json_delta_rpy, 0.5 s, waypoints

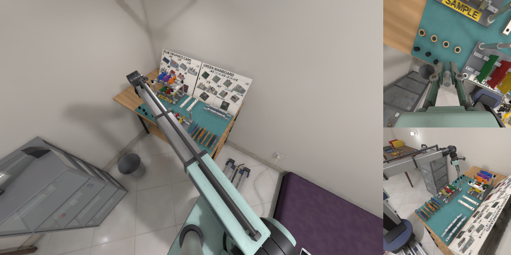R 425 869 167, 24 15 -96, 46 -89 -3, 14. Base. Camera 15 210 826, 47 32 -82, 56 -83 0

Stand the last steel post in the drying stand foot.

{"arm": {"position": {"x": -30.3, "y": -87.2, "z": -6.1}, "rotation": {"roll": -0.4, "pitch": -1.2, "yaw": -23.7}, "grip": 0.00}, "base": {"forward": 0.1, "left": -0.2, "turn_left": 0.0}}
